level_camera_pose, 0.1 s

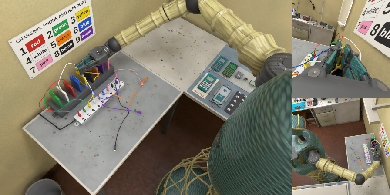R -272 917 741, -71 10 -69, -70 -3 72, 12. Camera 1117, 6 84 53, 100 -7 0
R432729435429510431430497572012

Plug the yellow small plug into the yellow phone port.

R432729435429510431430497572002
